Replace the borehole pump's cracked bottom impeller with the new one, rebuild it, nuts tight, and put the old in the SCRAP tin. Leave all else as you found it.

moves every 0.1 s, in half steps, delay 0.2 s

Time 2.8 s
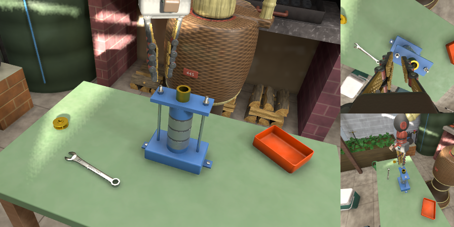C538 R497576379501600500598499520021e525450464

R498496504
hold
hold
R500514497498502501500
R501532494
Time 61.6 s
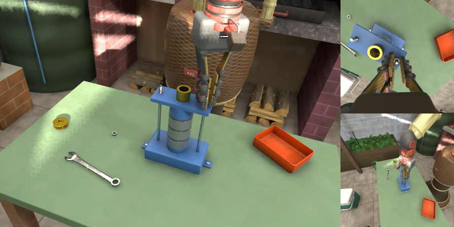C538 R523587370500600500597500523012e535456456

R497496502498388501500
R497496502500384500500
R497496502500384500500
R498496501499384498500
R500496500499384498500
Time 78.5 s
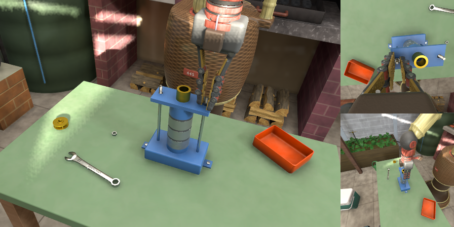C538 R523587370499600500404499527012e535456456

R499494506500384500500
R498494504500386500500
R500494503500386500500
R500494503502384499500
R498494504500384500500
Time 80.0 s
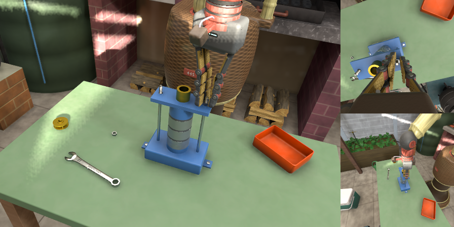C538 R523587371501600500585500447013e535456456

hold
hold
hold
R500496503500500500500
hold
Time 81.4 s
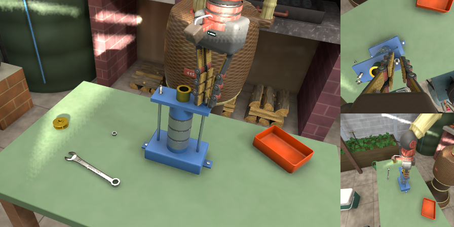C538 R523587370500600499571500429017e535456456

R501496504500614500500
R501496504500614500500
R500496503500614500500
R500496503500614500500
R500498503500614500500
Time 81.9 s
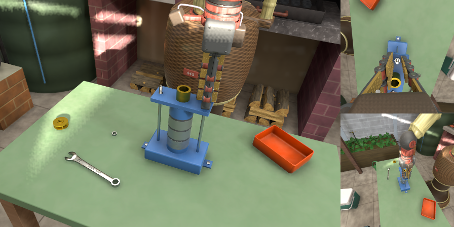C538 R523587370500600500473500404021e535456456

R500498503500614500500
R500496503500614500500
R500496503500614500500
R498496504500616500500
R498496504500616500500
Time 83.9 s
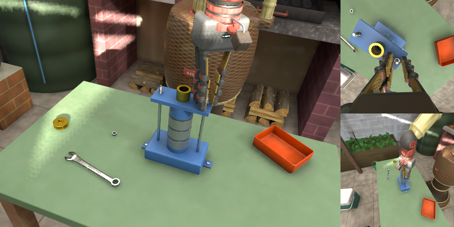C538 R523587370500600500596500527021e535456456

hold
R497496502
R497496502498492501500
R497496502498452501500
R497496502500410500500
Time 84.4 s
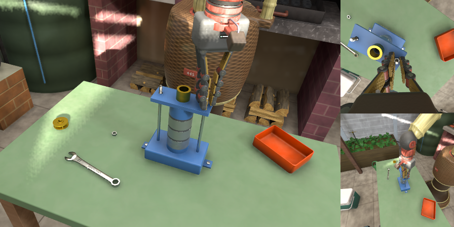C538 R523587370500600500597500523012e535456456

R497496502500388500500
R497496502500384500500
R500496503500384500500
R500496500500382500500
R503496500500382500500
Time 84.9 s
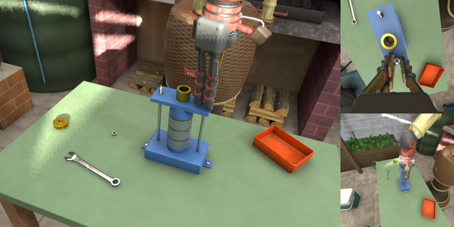C538 R522587371500600500547500588013e535456456

R503494500500384500500
R504494502500384500500
R504494505499384498500
R501494504500384497500
R500494500500386497500
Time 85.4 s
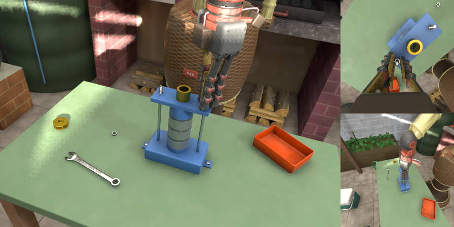C538 R523587370499600500446499584012e535456456

R501494502500386500500
R500494503500384500500
R500494503500384500500
R501494504502384499500
R501494504499384498500
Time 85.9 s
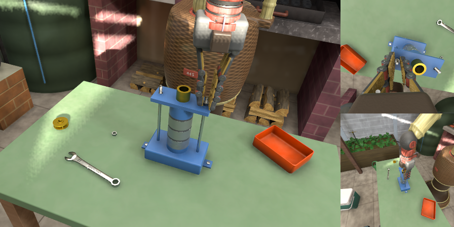C538 R523587370499600500400499505013e535456456

R501494504500386500500
R500496503500386500500
R500496503502384499500
R498496504502384499500
R496494505500384500500
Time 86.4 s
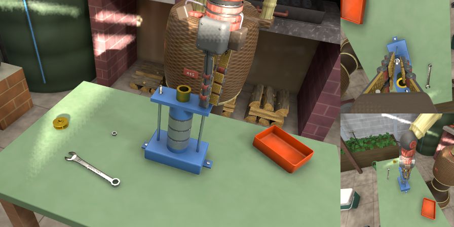C538 R523587370499600499456499410013e535456457

R498494504500386500500
R500494503500386500500
R500494503500384500500
R497494502500392500500
R496494501500430500500
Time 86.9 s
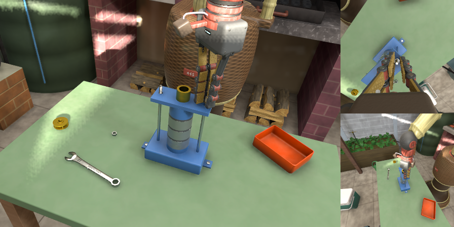C538 R523587370500600500556500417013e535456456

R496494501
R497494502498496501500
hold
R500496503500500500500
hold
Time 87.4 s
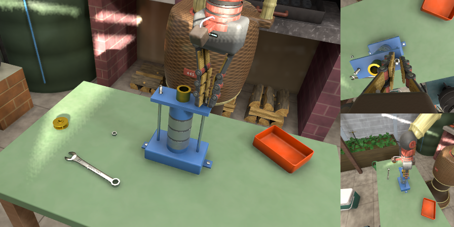C538 R523587370500600500585500447012e535456456

hold
hold
R498496504500500500510
R498496504500502500509
R497494502498502501500
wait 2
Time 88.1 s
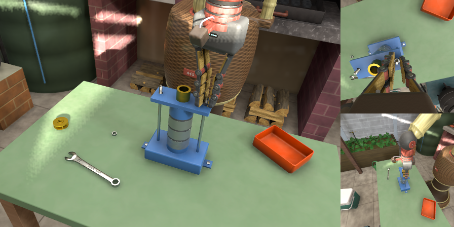C538 R523587370500600500585500447013e535456456

hold
R500498503500502500500
R500498503500538500500
R498498504500582500500
R498498504498608501500
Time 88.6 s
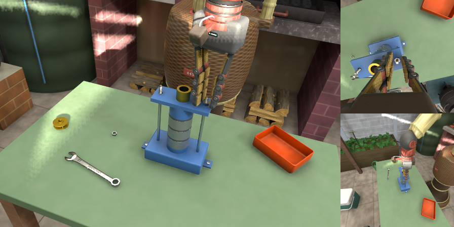C538 R523587370500600500583500444021e535456456

R500496503498614501500
R500496503500614500500
R498496501500614500500
R498498501500614500500
R500496503500614500500
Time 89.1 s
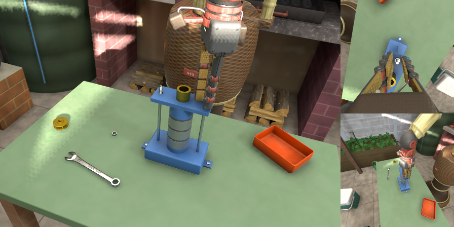C538 R523587370499600500498500400021e535456456

R499496506498614501500
R498496504498614501500
R500496503500614500500
R498496501499614498500
R500498503500614500500
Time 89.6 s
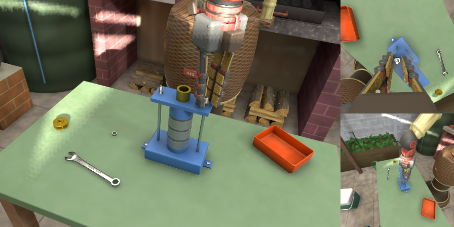C538 R523587370499600500412499452021e535456457

R498498504500614500500
R500496503498614501500
R500496503498614501500
R501496504500614500500
R498496504499614498500
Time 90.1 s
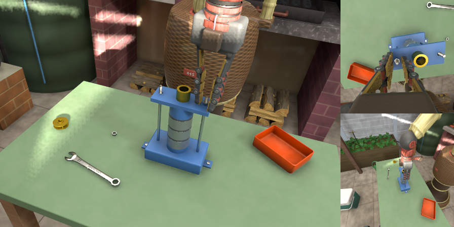C538 R523587370499600499415500553021e535456456

R497496502499614498500
R500496503500614500500
R500496503500614500500
R500496503498614501500
R500496503498614501500
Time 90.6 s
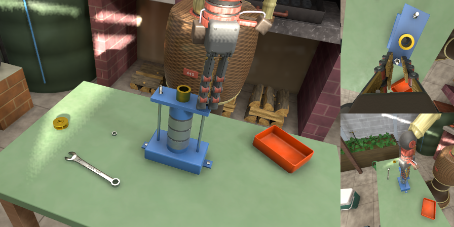C538 R522587370500600500504500600021e535456456

R501496504500614500500
R500498503500614500500
R498498501498612501488
R500496503498576501500
R501496504500532500500
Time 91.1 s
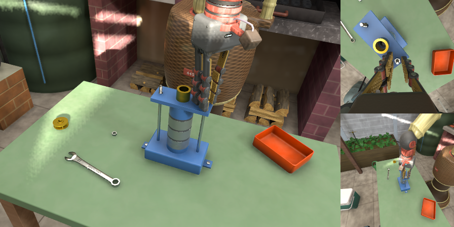C538 R523587370499600500589501546021e535456456

hold
hold
hold
R497496502500496500500
R497496502500462500497
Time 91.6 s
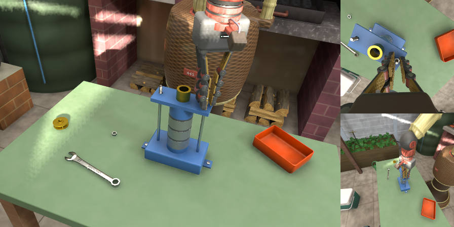C538 R523587371499600500597501523012e535456456

R497496502499416498497
R497496502499390498505
R497496502500384500500
R497496502498384501500
R498496501498384501500
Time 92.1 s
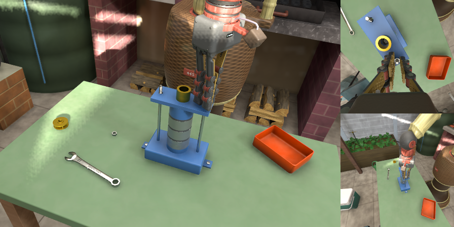C538 R523587370500600500567500574012e535456456

R500496500500384500500
R503494500500384500500
R504494502500384500500
R504494505500384500500
R501494504500384500500
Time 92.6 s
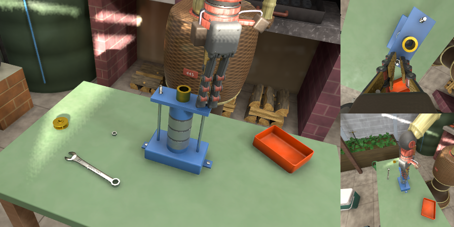C538 R522587370499600500469500595013e535456456

R500494503500386497500
R498494501502386499500
R498494501500384500500
R500494503500384500500
R501494504500384500500
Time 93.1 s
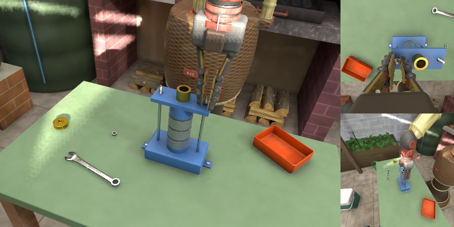C538 R523587370500600500404500530013e535456456

R499494506500384500500
R500494503500386500500
R500494503502386499500
R500494503502386499500
R498494504500384500500
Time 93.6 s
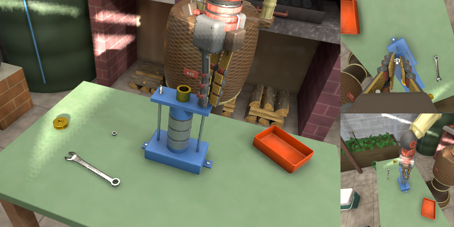C538 R523587370499600499435499424012e535456457

R496494505500384500500
R499494506500386500500
R498496504500386500500
R498496504500384500500
R497496502500388500500
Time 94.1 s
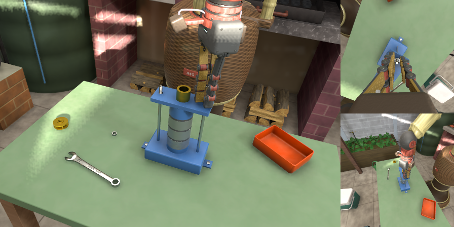C538 R523587370500600499534500406012e535456457

R494496502500422500500
R494494499500466500500
R494494499
hold
R500496503500500500500
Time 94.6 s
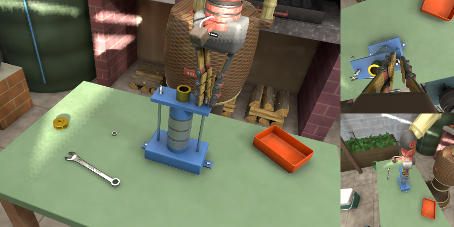C538 R523587371500600500585500447013e535456456

hold
hold
hold
R500496503500500500500
hold
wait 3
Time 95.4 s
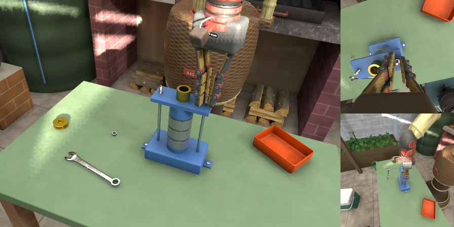C538 R523587371501600501585500448013e535456456

R500496503498500501510
R496494501497502502508
hold
R494494499
hold
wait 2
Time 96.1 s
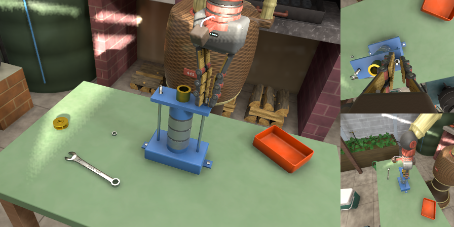C538 R523587371500600500585500447013e535456456

hold
R501496504498522501500
R500498503498566501500
R500498503500600500500
R500498503500612500500
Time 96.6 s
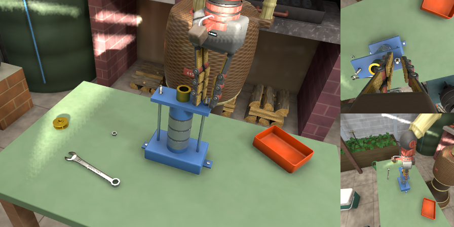C538 R523587370499600499582500442021e535456457

R498498501500612500500
R498496504500612500500
R498496504500614500500
R500496503498614501500
R500496503498614501500
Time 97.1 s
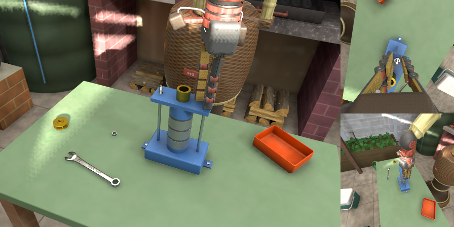C538 R523587370499600500497500400021e535456456

R500496503500614500500
R498496504499614498500
R500498503498614501500
R500498503500614500500
R500496503500614500500
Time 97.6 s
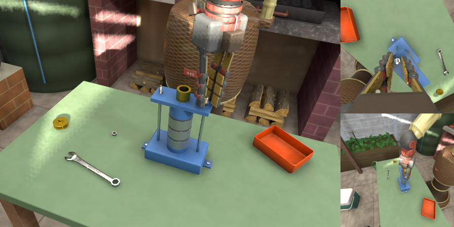C538 R523587370500600500412499453021e535456456

R497496502500614500500
R500496503498612501500
R500496503498612501500
R501496504499614498500
R498496504499614498500
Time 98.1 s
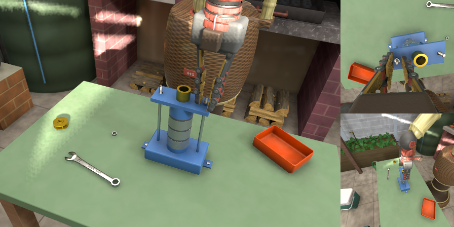C538 R522587370499600500415499553021e535456456

R498496504500614500500
R500496503500614500500
R501496502498614501500
R500498503498614501500
R500496503500612500500
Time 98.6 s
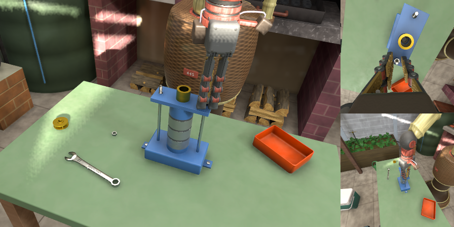C538 R523587370500600500505500600021e535456456

R498496504500612500500
R498498501498614501500
R500498503498594501488
R501496504500548500500
R500496503500514500500
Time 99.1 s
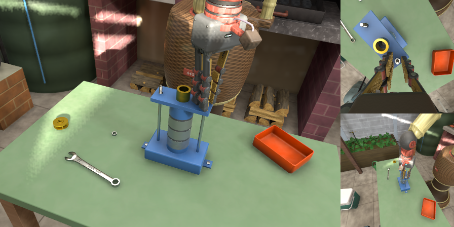C538 R522587370499600500589501546021e535456456

hold
hold
R497496502
hold
hold
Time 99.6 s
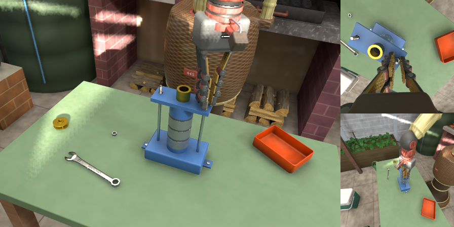C538 R523587370499600500597501525012e535456456

R497496502500478500500
R497496502500434500500
R497496502500400500500
R497496502500386500500
R498496504500384500500
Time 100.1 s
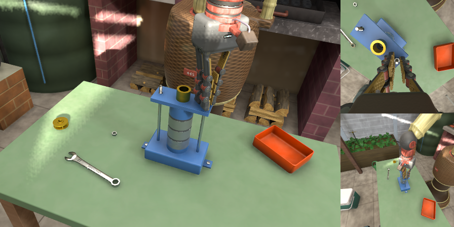C538 R523587370500600500585500553013e535456456

R498496501499384498500
R500496500499384498500
R501494502500384500500
R504494502500384500500
R505494504500386500500
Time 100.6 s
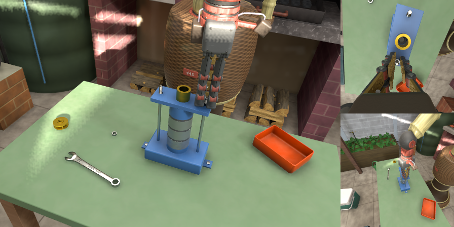C538 R522587370500600500496500600013e534456456

R502494506500384500504
R501494504500384497504
R498494501502386499500
R498494501500386500500
R500494503500386500500
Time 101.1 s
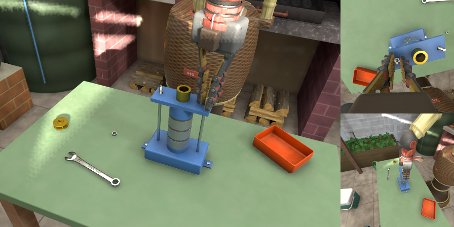C538 R523587371500600499411500546013e535456457

R500494503500386500500
R501494504500386500500
R501494504500386500500
R500496503502384499500
R500496503502384499500
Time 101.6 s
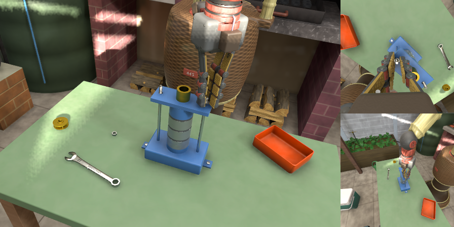C538 R523587370499600499416499446013e535456457

R498496504500386500500
R496496505500386500500
R496494505500386500500
R498494504500386500500
R500494503500384500500
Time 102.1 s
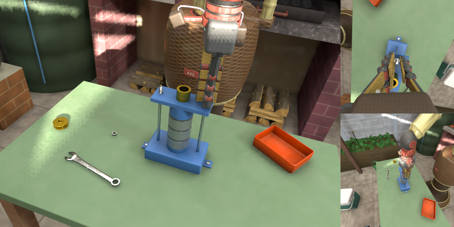C538 R523587370500600500506500400012e535456457

R498494504501384502500
R495494504500406500500
R494494502500450500500
hold
hold
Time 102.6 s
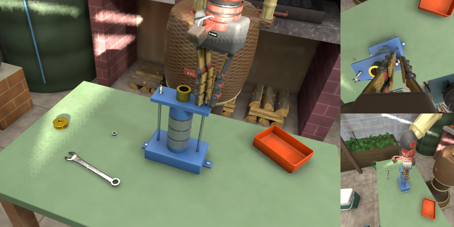C538 R523587371500600500583500445013e535456457

R500496503500500500500
hold
hold
hold
R497496502500500500510
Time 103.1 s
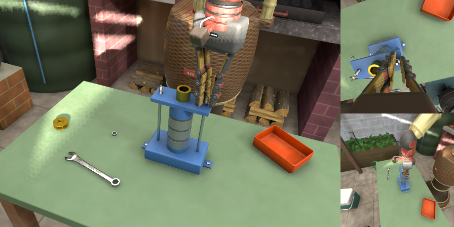C538 R523587371500600500585500447013e535456456

R497496502498500501508
R494494499
hold
R494494499498502501500
R497498502498534501500
R501500504498580501500
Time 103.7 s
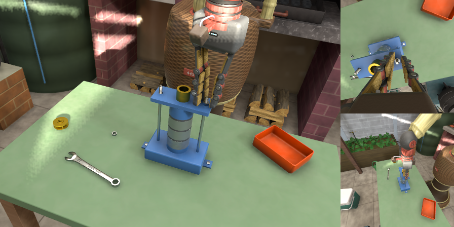C538 R523587370500600500585500447021e535456456

R501496504500606500500
R500496503500612500500
R498496501500614500500
R500498503500614500500
R500498503498612501500
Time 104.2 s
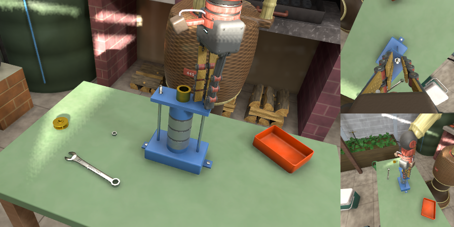C538 R522587370499600500522500402021e535456456

R500496503498612501500
R498496504500614500500
R498496504499614498500
R500498503500614500500
R500496503500614500500
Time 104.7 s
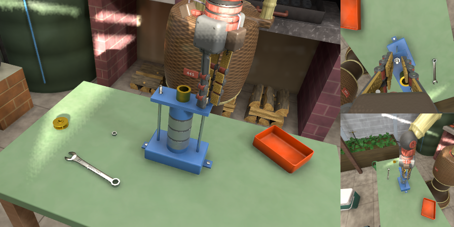C538 R522587370499600500426499432021e535456456

R500496503498612501500
R500496503498612501500
R500496503500614500500
R500496503499614498500
R498498504497612500500
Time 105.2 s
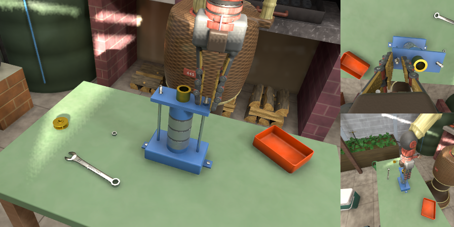C538 R523587370499600500405499530021e535456457

R498496504498612501500
R500496503500614500500
R501496502500614500500
R500498503500614500500
R498496504497612500500
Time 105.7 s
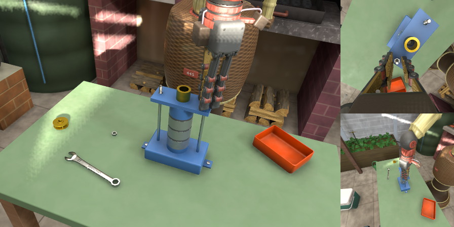C538 R523587370499600500478500598021e535456457

R498496504497612500500
R498496504500614500500
R500496503500614500500
R500498500498612501488
R500496503498580501500
